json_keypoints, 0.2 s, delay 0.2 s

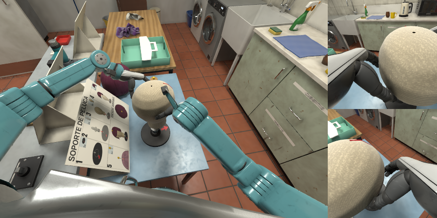R 418 57 258, 14 66 -74, 72 -58 -38, 84, tips 12 -1 125, 20 99 125, 4 96 125. L 495 171 257, -40 -43 -81, -79 61 7, 87, tips 11 4 124, 20 -98 125, 4 -96 125. Base. Head 10 54. Camera 111 13 711, 58 10 -81, 17 -98 0
{"right": {"points": [400.7, -22.3, 346.2, 380.1, 87.1, 277.6, 454.9, 27.2, 238.0], "thumb": [11.5, -1.2, 124.7], "index": [19.7, 99.3, 124.7], "middle": [4.0, 95.7, 125.3]}, "left": {"points": [542.8, 222.3, 354.6, 452.8, 203.7, 260.8, 537.1, 138.7, 253.5], "thumb": [10.9, 4.4, 123.6], "index": [19.6, -98.4, 125.0], "middle": [4.2, -96.1, 125.2]}, "base": [0.0, 0.0, 0.000], "head": [0.176, 0.941]}

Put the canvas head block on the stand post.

{"right": {"points": [385.3, -17.3, 326.0, 366.2, 92.2, 257.9, 439.7, 33.3, 218.9], "thumb": [14.8, -1.1, 124.8], "index": [20.8, 94.8, 125.7], "middle": [4.0, 96.0, 125.3]}, "left": {"points": [528.9, 224.9, 335.3, 438.9, 206.8, 241.7, 521.6, 141.6, 234.4], "thumb": [14.7, 2.8, 124.2], "index": [20.9, -97.1, 125.3], "middle": [4.2, -95.6, 125.2]}, "base": [0.0, -0.3, 0.000]}
